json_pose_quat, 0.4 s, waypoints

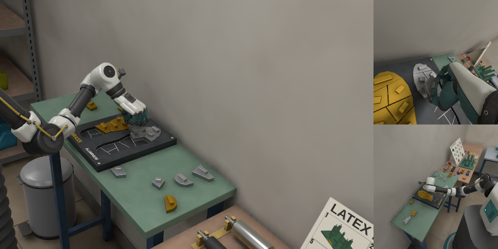R 427 -500 67, 2 -6 -100, 8 -100 6, 7, tips 18 31 107, 19 60 109, 6 44 63, -10 42 56, -22 41 51. Base. Camera -711 -1100 829, 81 29 -50, 37 -93 7
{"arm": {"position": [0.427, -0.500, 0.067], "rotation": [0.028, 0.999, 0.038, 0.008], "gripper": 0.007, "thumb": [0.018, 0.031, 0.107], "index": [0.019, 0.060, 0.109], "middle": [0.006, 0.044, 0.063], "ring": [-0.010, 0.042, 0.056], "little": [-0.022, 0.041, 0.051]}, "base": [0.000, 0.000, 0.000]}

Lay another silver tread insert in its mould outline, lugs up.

{"arm": {"position": [0.398, -0.535, 0.054], "rotation": [0.028, 0.998, -0.055, 0.004], "gripper": 0.000, "thumb": [0.017, 0.037, 0.103], "index": [0.020, 0.050, 0.104], "middle": [0.006, 0.045, 0.063], "little": [-0.021, 0.041, 0.052]}}
